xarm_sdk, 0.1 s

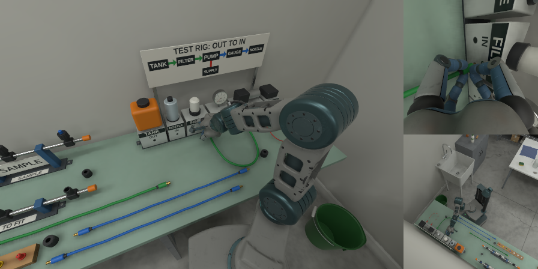R 595 96 59, 63 18 -76, 71 -53 46, 12, tips 0 -22 156, 9 0 150, 0 9 150, -21 0 156. Base. Head -4 47. Camera 19 158 635, 68 -5 -73, -7 -100 0
arm.set_servo_cartesian([595.2, 96.1, 58.7, 148.8, -27.5, 68.6])
arm.set_gripper_position(65)
arm.move_thumb(0.0, -22.0, 155.7)
arm.move_index(9.4, 0.0, 150.0)
arm.move_middle(0.0, 9.3, 150.0)
arm.move_ring(-21.2, 0.0, 155.6)
base.move(0.0, 0.0, 0.0)
head.move(-3.8, 47.1)

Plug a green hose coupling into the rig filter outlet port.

arm.set_servo_cartesian([603.6, 99.1, 59.1, 148.2, -27.7, 68.9])
arm.set_gripper_position(0)
arm.move_thumb(0.0, 1.5, 142.2)
arm.move_index(-11.1, 0.0, 135.5)
arm.move_middle(0.0, -11.2, 135.5)
arm.move_ring(13.3, -2.0, 133.1)
base.move(-0.1, 0.0, 0.0)
head.move(-3.9, 47.0)
